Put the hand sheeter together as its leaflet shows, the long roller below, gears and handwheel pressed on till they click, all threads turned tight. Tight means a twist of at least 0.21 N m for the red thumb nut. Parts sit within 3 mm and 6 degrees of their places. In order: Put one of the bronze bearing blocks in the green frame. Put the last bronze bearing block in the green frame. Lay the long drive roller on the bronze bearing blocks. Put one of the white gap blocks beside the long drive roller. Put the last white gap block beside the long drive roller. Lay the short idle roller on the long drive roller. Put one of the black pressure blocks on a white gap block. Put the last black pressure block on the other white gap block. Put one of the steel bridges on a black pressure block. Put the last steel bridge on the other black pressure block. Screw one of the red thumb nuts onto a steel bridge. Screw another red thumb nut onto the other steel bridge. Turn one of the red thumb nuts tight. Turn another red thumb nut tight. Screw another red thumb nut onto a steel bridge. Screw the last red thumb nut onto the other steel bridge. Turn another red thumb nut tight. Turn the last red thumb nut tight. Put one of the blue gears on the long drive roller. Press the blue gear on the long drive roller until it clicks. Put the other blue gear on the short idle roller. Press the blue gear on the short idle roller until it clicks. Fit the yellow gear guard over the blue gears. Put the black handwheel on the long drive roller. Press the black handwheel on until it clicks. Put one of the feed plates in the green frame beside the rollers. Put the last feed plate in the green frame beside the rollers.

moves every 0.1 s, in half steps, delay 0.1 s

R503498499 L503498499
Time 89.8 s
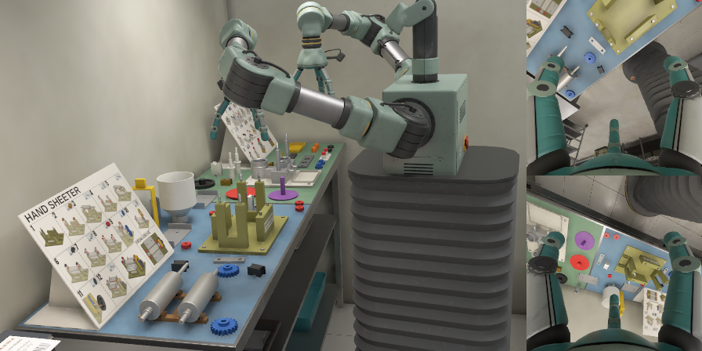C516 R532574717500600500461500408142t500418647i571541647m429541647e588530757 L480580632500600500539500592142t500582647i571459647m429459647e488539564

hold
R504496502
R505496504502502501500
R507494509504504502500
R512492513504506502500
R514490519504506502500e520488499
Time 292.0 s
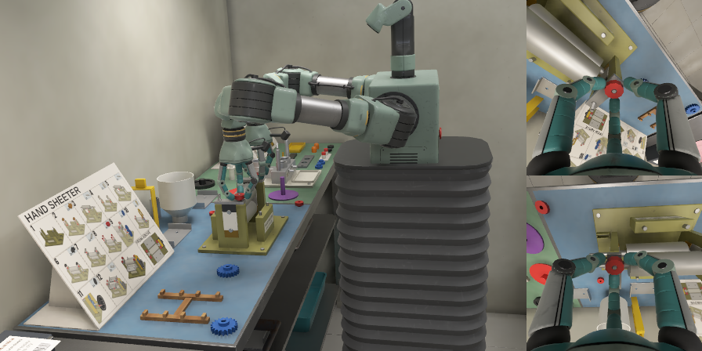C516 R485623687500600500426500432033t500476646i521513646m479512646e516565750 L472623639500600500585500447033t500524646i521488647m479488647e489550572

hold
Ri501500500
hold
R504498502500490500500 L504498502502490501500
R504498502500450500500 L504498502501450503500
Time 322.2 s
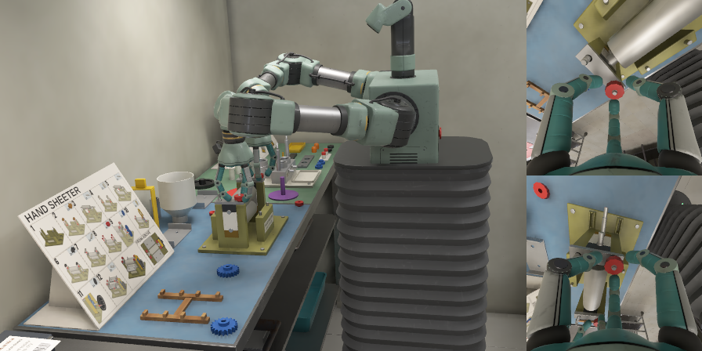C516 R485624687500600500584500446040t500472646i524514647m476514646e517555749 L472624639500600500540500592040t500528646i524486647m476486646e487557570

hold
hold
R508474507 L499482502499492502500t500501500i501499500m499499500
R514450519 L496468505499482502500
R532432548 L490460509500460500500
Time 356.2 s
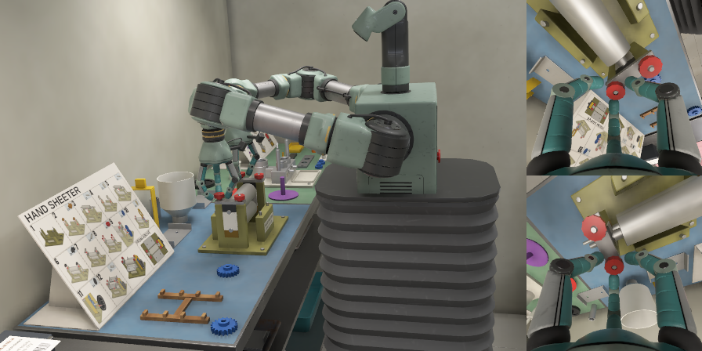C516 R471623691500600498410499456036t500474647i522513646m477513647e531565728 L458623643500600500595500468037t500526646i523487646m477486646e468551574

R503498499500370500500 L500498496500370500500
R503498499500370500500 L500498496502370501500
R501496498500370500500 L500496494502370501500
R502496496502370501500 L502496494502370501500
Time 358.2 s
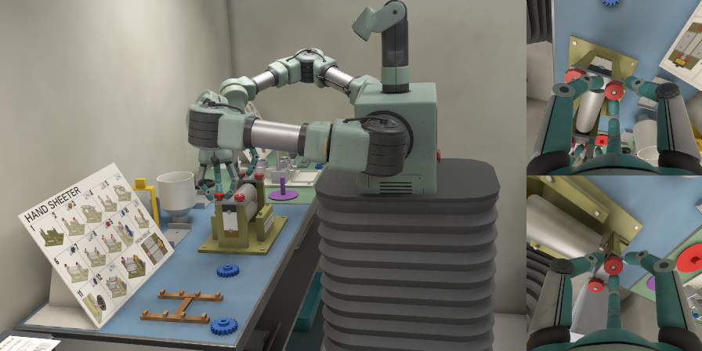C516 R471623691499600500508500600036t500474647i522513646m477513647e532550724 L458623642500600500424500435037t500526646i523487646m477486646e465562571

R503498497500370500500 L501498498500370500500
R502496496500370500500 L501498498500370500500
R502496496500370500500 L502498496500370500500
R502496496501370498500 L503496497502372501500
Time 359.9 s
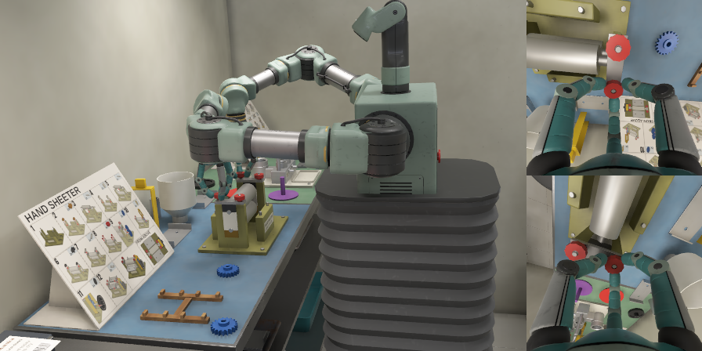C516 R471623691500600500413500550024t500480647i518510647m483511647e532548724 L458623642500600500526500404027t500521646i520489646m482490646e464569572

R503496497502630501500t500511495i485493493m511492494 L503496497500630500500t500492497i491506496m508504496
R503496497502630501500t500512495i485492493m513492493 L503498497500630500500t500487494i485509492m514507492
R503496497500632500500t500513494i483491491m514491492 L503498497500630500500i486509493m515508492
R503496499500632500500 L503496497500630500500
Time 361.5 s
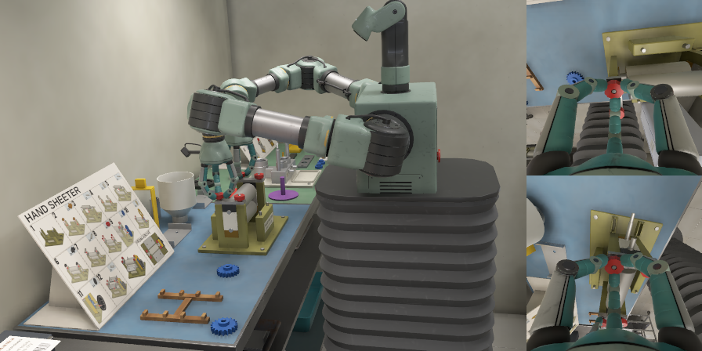C516 R471623691500600500575500434022t500481646i516509646m484510646e532557726 L458623642500600500494500600022t500519645i516490645m483492645e467555572

R501496498500630500500 L502496496499630502500
R502496496500630500500 L502496496500630500500
R501496498500630500500 L500496496500630500500
R501496498501630498500 L502496496500630500500
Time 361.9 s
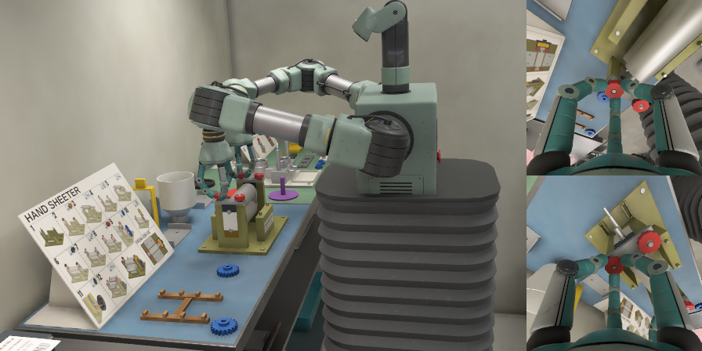C516 R471624691500600500501500400022t500481646i516509646m484510646e532559727 L458623642500600500570500572022t500519645i516490645m483492645e467552573

R501496498500630500500 L502496496499630502500
R501496498500632500500 L502496496500630500500
R503496499500632500500 L501496498500630500500i488509493m515505493
R503496499500624500500 L501496498500624500500
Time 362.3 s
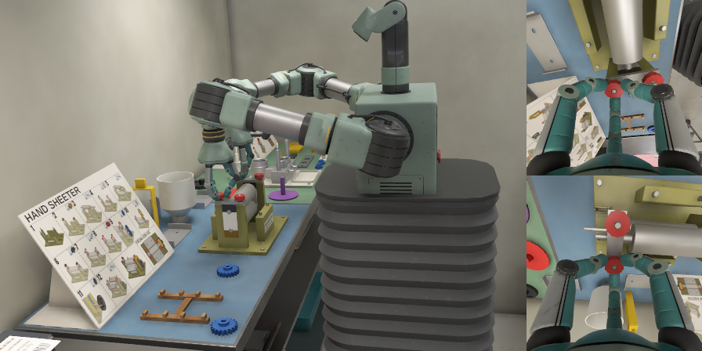C516 R471624691500600500427500432022t500481646i516509646m484510646e531563727 L458623642500600500600500496022t500519645i517490645m483492645e468551573

R503496499500584500500 L502496496500584500500
L502496496500540500500
R503496499500510500500 Lt500491497i489507495m512504495
Lt499493497i492505496m509503496
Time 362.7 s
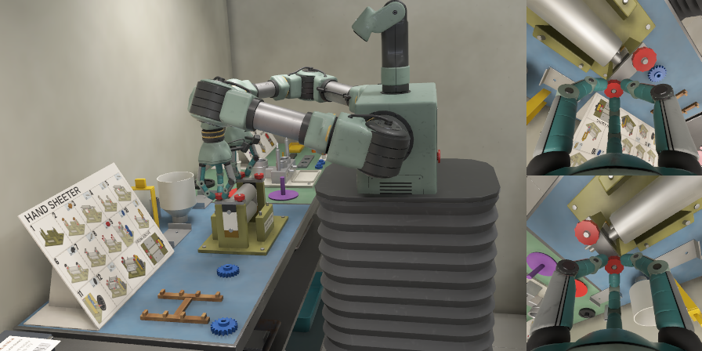C516 R471624691500600499401500483022t500481646i516509646m484510646e531566728 L458624642500600500582500443022t500519645i517490645m484491645e468550573

Li491505496
Rt500510496i487494494m510492494 Lt500495498i493504497m507503497
Rt500503498i496498498m504497498 Lt500498499i497502499m502501499
R502496496t500499500i501500500m499500500 Lt500501500i501500500m499500500
Rt500498500i502501500m498501500 Lt500502500i502499500m498499500
R502496496t500497500i502501500m497502500 Lt500503500i503499500m498498500
Rt500496500i503502500m497502500 Lt500503500i503498500m497498500
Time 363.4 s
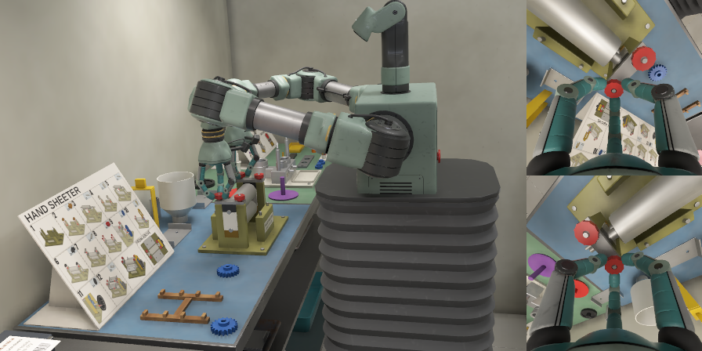C516 R471623691500600499401500484026t500479646i518510647m482511646e531566728 L458623642500600500582500442026t500521646i519489646m482491646e468550573

Rt500496500i504503500m496502500 Lt500503500i502499500m497498500
Rt500497500 Lt500503500i501499500m497498500
Rt500498500 Li501499500
Lm498498501
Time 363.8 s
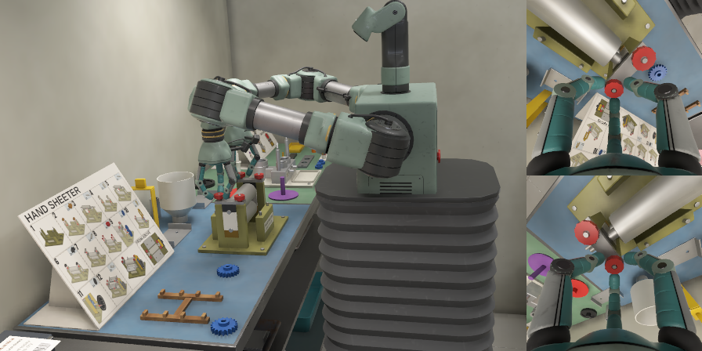C516 R471623691500600499401500484034t500475646i522513647m479513646e531566728 L458623642500600500582500442033t500525646i522488646m479489646e468550573

hold
Rm499500501 Lt500501501
R503498497502492501500 L503498499502494501500
R503498497502454501500 L503498499502454501500
R501498498500410500500 L503498497500410500500e497514503
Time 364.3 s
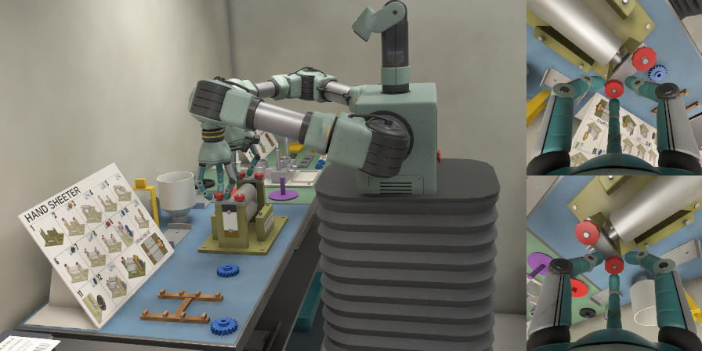C516 R471624691500600500402500480037t500474646i523513647m477513647e531566728 L458623642500600501583500445036t500527647i522487646m477487647e468550573

R501496498500382500500 L502498496500382500500
R502496496500372500500 L502498496500372500500
R502496496500370500500 L502498496500370500500
R503498497500370500500 L503498497501370498500
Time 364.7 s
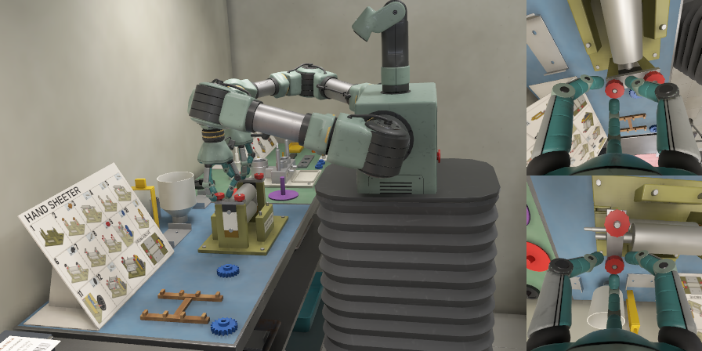C516 R471624691500600500441500419037t500474646i523513647m477513647e531563727 L458623642500600500599500515036t500527647i522487646m477487647e468551573

R503496499500372500500 L503496497502370501500
R503496497500372500500 L502496496502370501500
R502496496500370500500 L502496496500372500500
R502498496500370500500 L502498496501372498500
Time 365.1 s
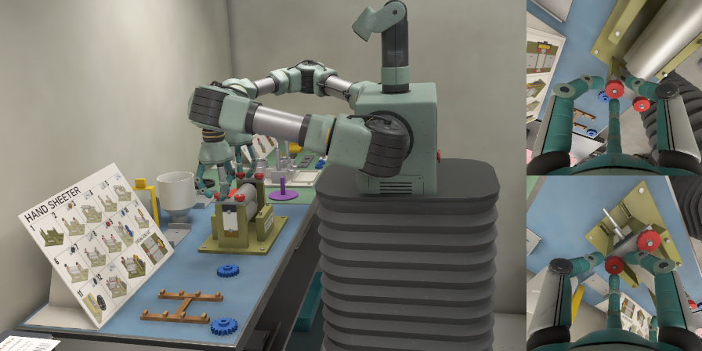C516 R471623691500600500520500402037t500474646i523513647m477513647e531560727 L458623642500600500555500584036t500527647i522487646m477487647e467553573

R501498498499370502500 L502498496500370500500e495522502
R503496499499370502500 L503498497500370500500
R503496499500370500500 L503498497500370500500
R502496496500370500500 L503498499502370501500
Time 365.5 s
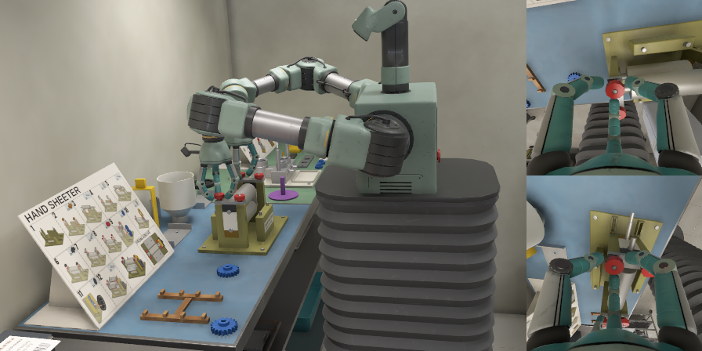C516 R471624691500600499586500449037t500474646i523513647m477513647e532557726 L458623642500600500475500597036t500527647i522487646m477487647e466555572

R502496496500372500500 L502498496502370501500
R502498496499372502500 L502498496500370500500
R502498496499370502500 L503496497501372498500
R503496499500370500500 L503498499501372498500
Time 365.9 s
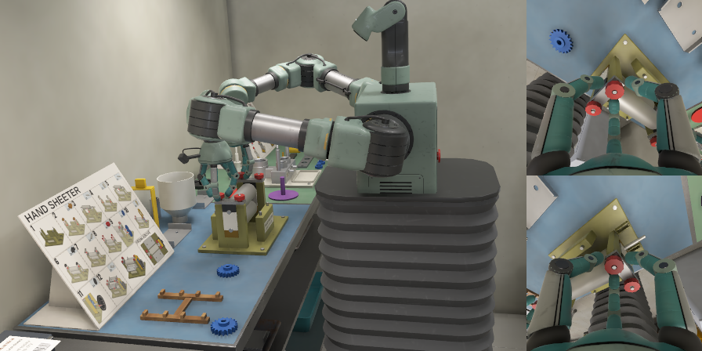C516 R471624691500600499596500529037t500474646i523513647m477513647e531554726 L458623642500600500412499547036t500527647i522487646m477487647e466558572

R503496497500370500500 L503498499500370500500
R502496496500370500500 L502498496500370500500
R502496496499370502500 L503496497500370500500
R503498499499372502500 L502498496500370500500
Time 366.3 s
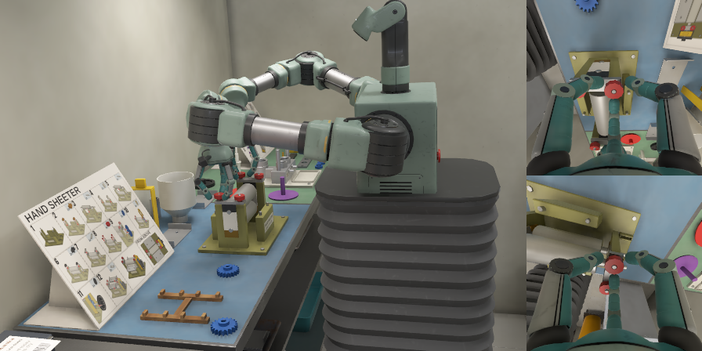C516 R471623691500600500542500591037t500474646i523513647m477513647e531552725 L458623642500600500406500466036t500527647i522487646m477487647e465561572

R503498499500372500500 L502498496500370500500e497530501
R503498499500370500500 L503498497500372500500
R502496496500370500500 L503498497503372499500
R502496496500370500500 L501496498502370501500
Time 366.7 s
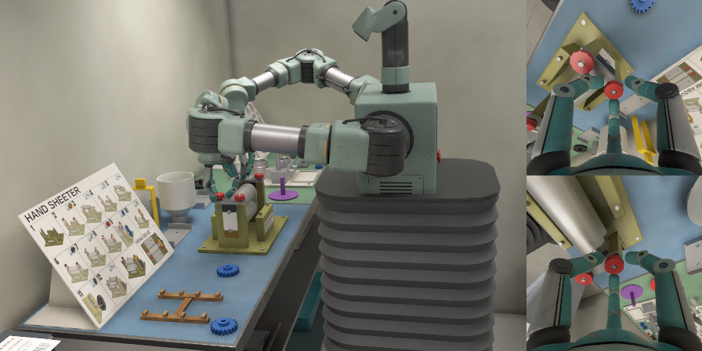C516 R471624691500600500462500592037t500474646i523513647m477513647e532550725 L458623642500600500462500408036t500527647i522487646m477487647e465565572

R502496496500370500500e493486491 L502498496500370500500
R502496496500378500500 L502498496500378500500
R501496498499418502500 L503498497501418498500
R503498499500460500500 L503498499500460500500
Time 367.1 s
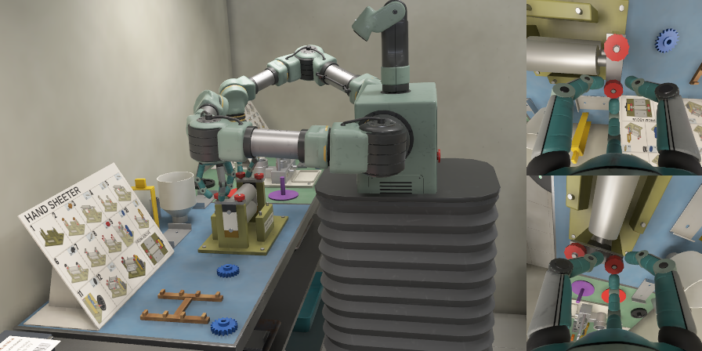C516 R471623691500600500407500537037t500474646i523513647m477513647e531548724 L458623642500600500539500408036t500527647i522487646m477487647e464569572

hold
hold
hold
R502496496t500504501i496497500m505498500 L502496494t500495500i497501501m504502500
R500496496t500510501i495497500m505497500 L500496494503500499500t500494500i492504501m504503500
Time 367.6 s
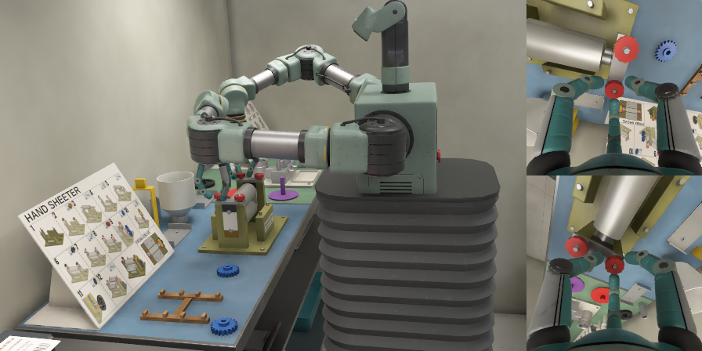C516 R471624691500600500404500528037t500474646i523513647m477513647e531548724 L458623642500600500548500412036t500527647i522487646m477487647e464570572

Rt500505500m505497500 Lt500494499i496502500m504503500
R502496496501508503500t500506500i495497500m505497500 L502498496501508498500t500494500i495503500m504503500
R502498496501548503500t500504498i498499499m502499499 L502498496500548500500i499501499m505502500
R502498496500590500500t500509496i493496496m508496496 L502498496499590502500t500498499i495503498m503501499
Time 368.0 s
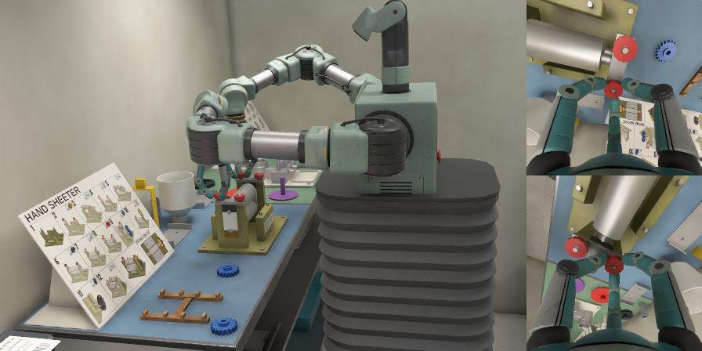C516 R471623691500600500404500529025t500480647i518510647m482510647e531548723 L458623642500600501547501412026t500520647i519489647m482490647e464571571

R502498496500618500500t500513494i487493493m513492493 L502498496501618503500t500495497i491507495m507503496
R501496498500628500500t500515493i484491491m515490491 L502498496500628500500t500492495i487509493m511506493
R501496498500630500500 L502498496500630500500i487509493m512506494
R501496498500630500500 L502496496500630500500t500491496i486510493m514506494
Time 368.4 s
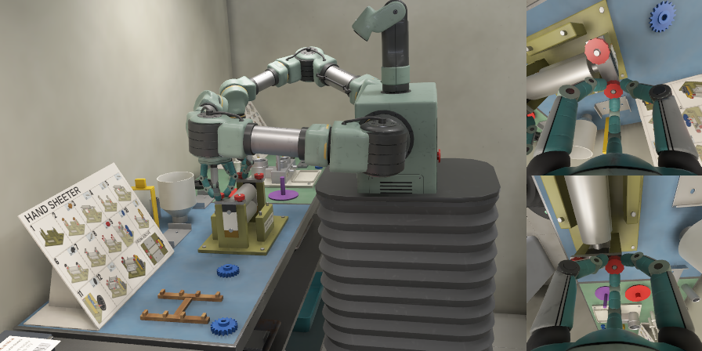C516 R471624691500600500442500582022t500482647i517509646m484510646e531549724 L458624642500600501483501401023t500518646i517489647m483491646e464567571

R501496498502630501500i485492492 L502496496501630503500t500490496i485511492m515507493
R501496498502630501500 L502496496501630503500t500490495i485512491m517508491
R501496498502630501500 L502496496502630501500
R501496498499630502500e497510501 L502496496500630500500m517507491
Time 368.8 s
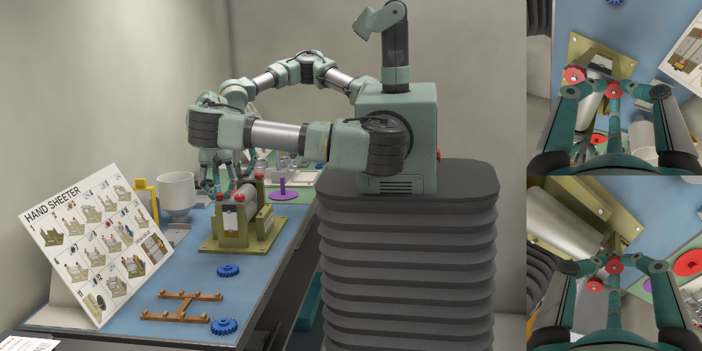C516 R471624690500600500522500598022t500482647i517509646m484510646e531552725 L458624642500600501415500447022t500518646i516489646m482491646e465562571

R501496498499630502500 L502496494499630502500
R502496496500630500500 L502496494499630502500
R502496496500630500500 L502496494499630502500
R503496497500630500500 L502496494500630500500t500489495i487511493m517506492e502494505
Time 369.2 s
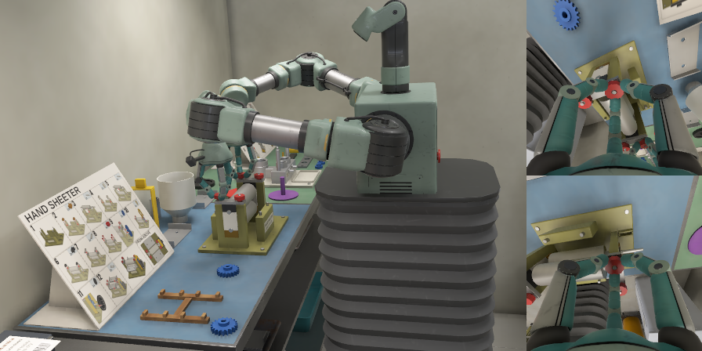C516 R471624691500600500587501549022t500482647i516510646m484510646e532553725 L458624642500600501404500527022t500518646i515490646m482492646e466558571

R503496497500630500500 L502496494502630501500
R503496497501630498500 L502496494502628501500
R502496496501630498500 L502496494501628503500
R502496496500630500500 L502496494499630502500
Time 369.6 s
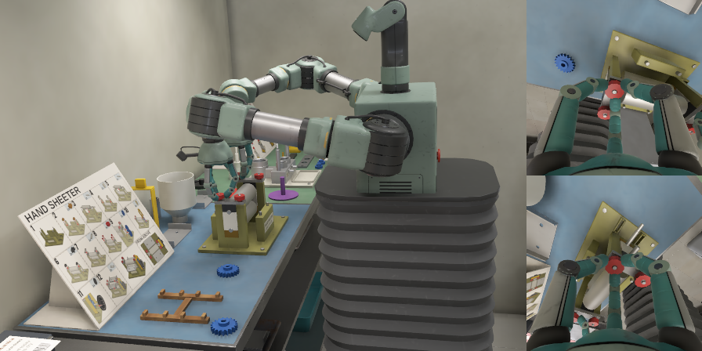C516 R471624691500600500595500469022t500482647i517510646m484510646e532556726 L458624642500600501455499589022t500519646i516491646m482492646e466556571

R502496496500630500500 L502496494499630502500
R502496496500630500500m514489492 L500496496500630500500
R502496496500630500500 L500496496500630500500
R502496496500630500500e493512497 L500496496500630500500
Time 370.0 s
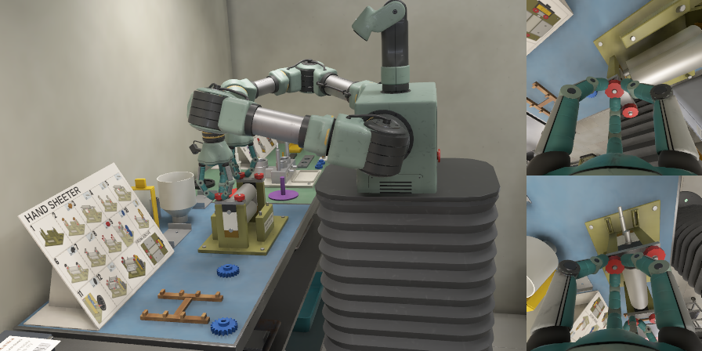C516 R471624691500600500541500409022t500482647i517510646m484510646e531559727 L458624642500600500536500593022t500519646i517491647m483492646e467554572

R502496496500630500500 L502496496501630503500
R502496496500630500500 L502496496502630501500
R502496496500630500500 L502496494500630500500
R502496496500630500500 L502496496500630500500
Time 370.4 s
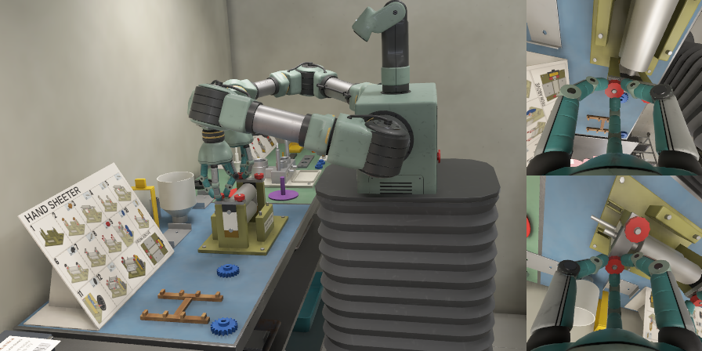C516 R471624691500600500459500409022t500482647i517510646m484510646e531562727 L458624642500600501593500536022t500519646i517491647m484492646e467552572

R502496496500630500500 L502496496499630502500t500487494i484510491m514505493
R502496496500622500500 L502496496501622503500
R502496496500584500500e496528500 L502496494500584500500
R500496496500540500500 L502496494500540500500
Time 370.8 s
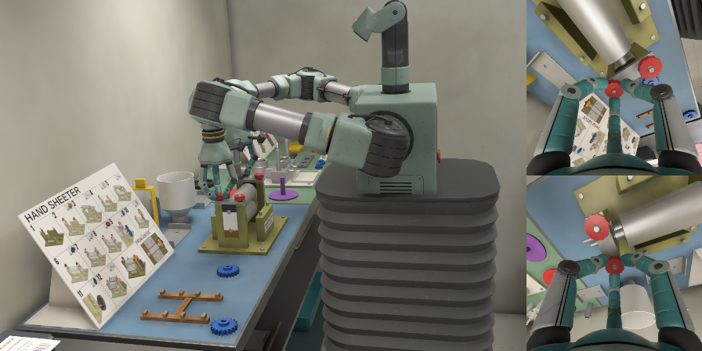C516 R471624691500600500405500468022t500482647i517510646m484510646e531566728 L458624642500600501590500456022t500519646i517491647m484491646e468550573

Lt500490495i486509492m512505494
L502496496t500489495i484510491m513506493
Ri485493492 Lt500492497i488507494m509504496
Rt500511495i488495494m510492494 Lt500494498i491506496m507503497
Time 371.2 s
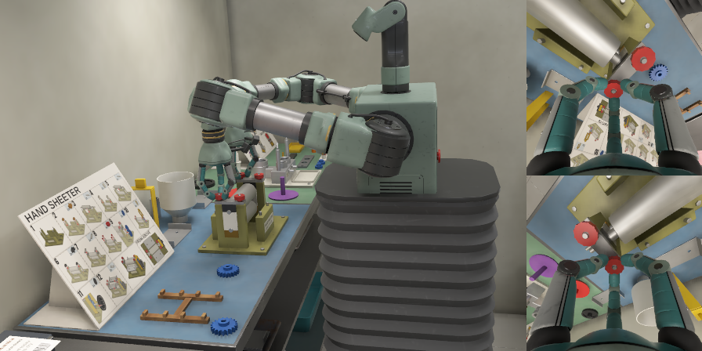C516 R471624691500600500401500485022t500482647i517510646m484510646e531568728 L458624642500600501581500441022t500518646i518491647m484491646e468550573

Rt500504498i496498498m504497498 Lt500498499i497502499m502501499
Rt500499500i501500500m500501500 Lt500501500i501500500m499500500
Rt500498500i502501500m499501500 Lt500502500i502499500m498499500
Rt500497500i503502500m498502500 Lt500503500i502499500m498498500
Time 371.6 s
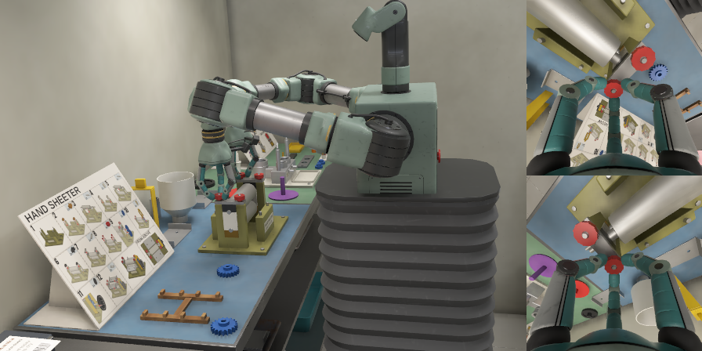C516 R471624691500600500401500485025t500480647i518510646m482510646e531568728 L458624642500600501581500441025t500520646i519490647m483490646e468550573

Rt500497500i504502500m497502500 Lt500504500i503498500m497498500
Rt500494499i504502500m495503500 Lt500504500i504497499m496498500
Rt500496499m496502500 Lt500503500i503498499m496498500
Lt500502500i501499499
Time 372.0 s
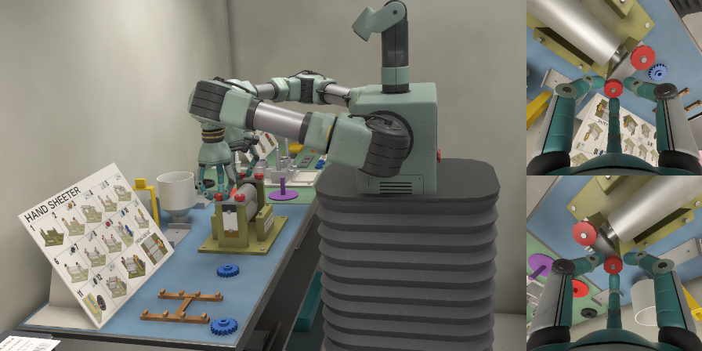C516 R471624690500600500401500484034t500474647i521512646m479513646e530568728 L458624642500600500581500441033t500525646i523488647m479488646e468550573

Li500499500
Lt500501500
hold
R503496497502492501500 L502498496500492500500
R503496497502454501500 L502498496500454500500
R501496498500410500500 L502498496500410500500
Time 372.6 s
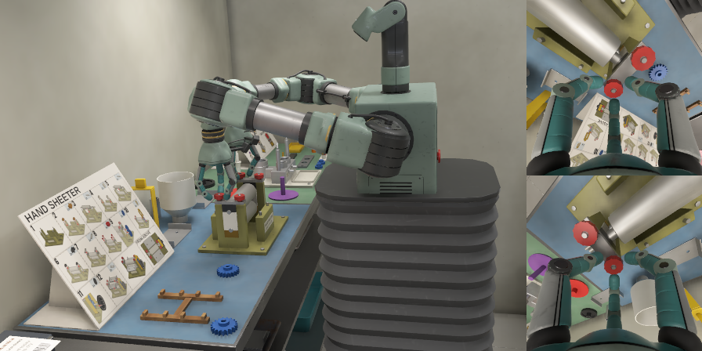C516 R471624690500600500401500483037t500473646i522513646m477513646e531568728 L458624642500600500582500442037t500526646i523487647m477487646e468550573

R501496498500382500500 L503498497501382498500
R502498496500372500500 L503498497501372498500e496516500
R503498497500370500500 L502498496500370500500
R502496496500370500500 L502498496500370500500
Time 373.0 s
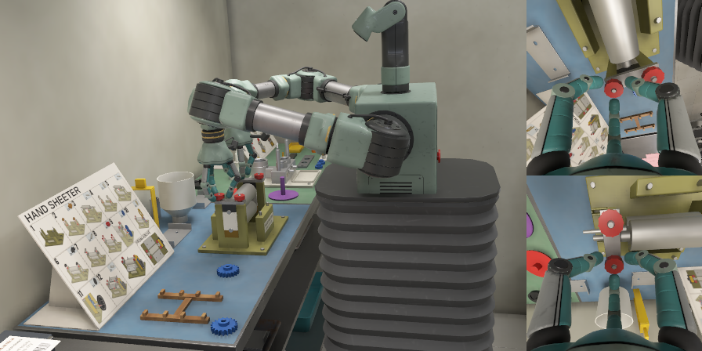C516 R471624691500600500432500426037t500473646i522513646m477513646e531565728 L458624642500600500600500504037t500526646i523486647m477487646e468551573

R502496496500372500500 L502496496500370500500
R502496496500372500500 L503496497500370500500
R503496499500370500500 L502496496500370500500
R503496499500370500500 L501498498500370500500
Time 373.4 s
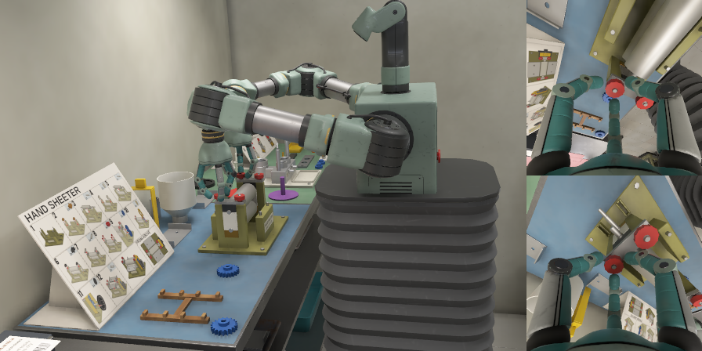C516 R471624690500600500509500400037t500473646i522513646m477513646e531562727 L458624642500600500564500577037t500526646i523486647m477487646e467553572

R503498499502370501500 L501498498500370500500e496522500
R502498496502370501500 L503498497500372500500
R502498496500370500500 L503498497501372498500
R502496496500370500500 L503498497500370500500
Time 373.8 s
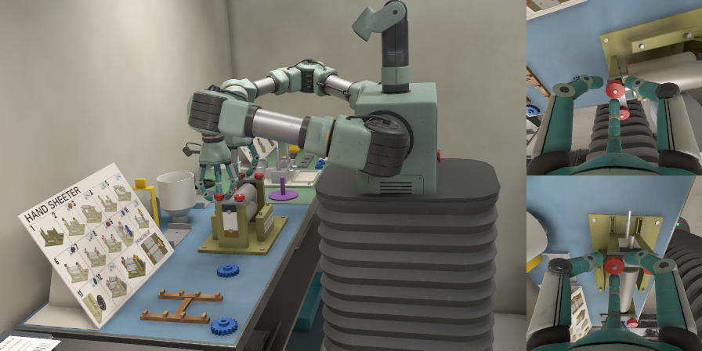C516 R471624691500600500580500440037t500473646i522513646m477513646e531559727 L458624642500600500486500599037t500526646i523486647m477487646e466555572

R502496496500372500500 L502498496500370500500
R503496497500372500500 L503498497500370500500
R503496497500370500500e495480491 L502496496500370500500
R503496499500370500500 L503496499500370500500
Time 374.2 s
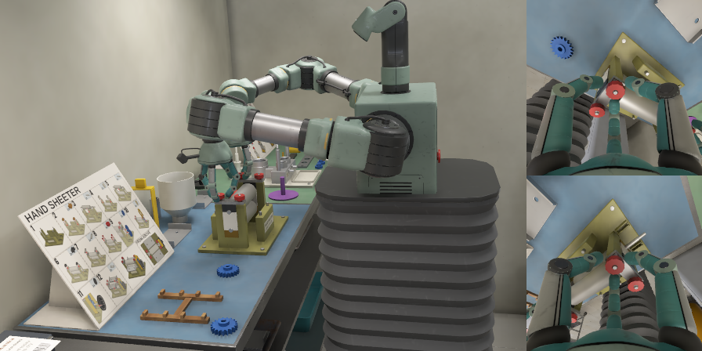C516 R471624690500600500598500518037t500473646i522513646m477513646e531556726 L458624642500600500417500556037t500526646i523486647m477487646e466558571

R501496498500370500500 L502498496500370500500
R501498498500370500500 L503498497501370498500
R502498496500370500500 L502498496501370498500
R502498496500370500500 L503498499500372500500
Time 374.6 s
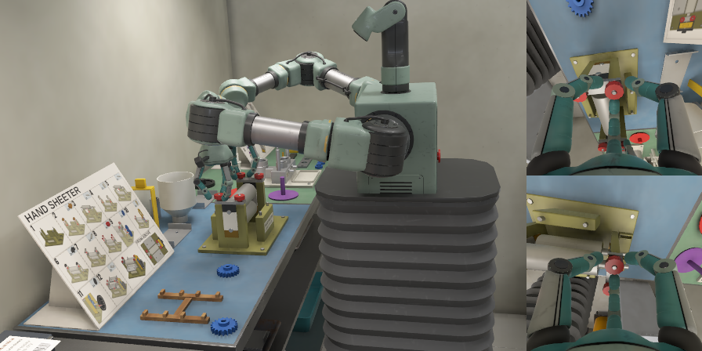C516 R471624690500600500552500585037t500473646i522513646m477513646e531552725 L458624642500600500403500477037t500526646i523486647m477487646e465560571

R502496496500370500500 L503498497500372500500e497530507
R503496499500372500500 L503498499500370500500
R503496499500372500500 L502498496501370498500
R502496496500370500500 L502498496501370498500
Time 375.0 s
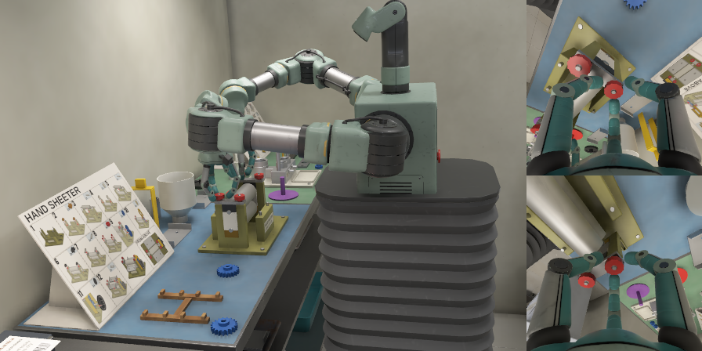C516 R471624691500600500472500596037t500473646i522513646m477513646e531551724 L458624642500600501452500412037t500526646i523486647m477487646e464565571

R502498496500370500500 L502498496500370500500
R502498496500378500500 L502498496500378500500
R501496498500416500500 L503496497500418500500
L503498497500460500500
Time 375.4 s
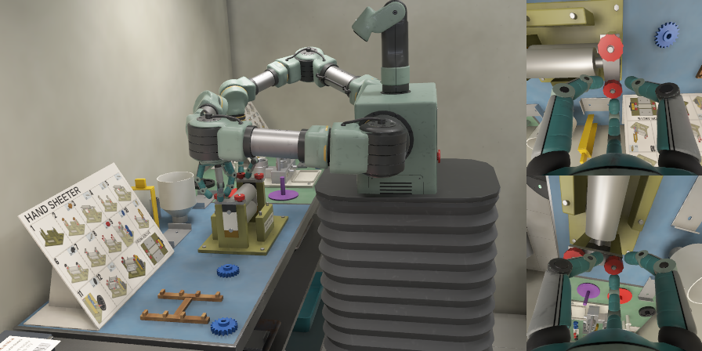C516 R471624690500600500411500545037t500473646i522513646m477513646e531549724 L458624642500600501532501405037t500526646i523486647m477487646e464569571

R503496497500490500500 L501496498500490500500
R503498497
hold
hold
